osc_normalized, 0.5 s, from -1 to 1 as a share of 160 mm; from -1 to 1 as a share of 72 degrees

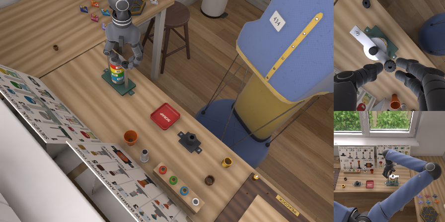R 666 -231 920, -1 0 -100, -86 50 0, 25, tips 0 -25 177, 15 23 178, -15 24 178. Base. Camera 894 359 1621, -33 -41 -85, -87 48 11

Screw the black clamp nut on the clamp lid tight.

[-0.001, 0.019, 0.000, 0.005, 0.001, 0.724, 0.67, 0.000, 0.000, 0.000, 0.000, 0.000, 0.000, 0.000, 0.000, 0.000, 0.000, 0.000, 0.000]
